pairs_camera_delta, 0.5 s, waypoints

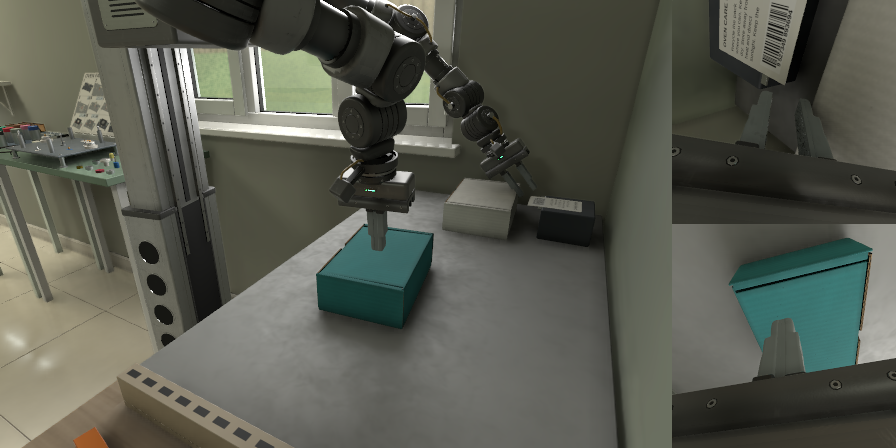R 70 29 661, 10 86 51, -91 -13 39, 0. L 497 -93 1045, 58 81 0, -65 46 60, 25. Base. Camera 1224, -3 -92 -39

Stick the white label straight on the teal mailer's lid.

R: position x=+0 y=+0 z=+0 | L: position x=-22 y=+6 z=-38 rotation rx=+0.0 ry=+0.0 rz=+0.2 grip=+1 | base forward=+0 left=+0 turn_left=+0.0
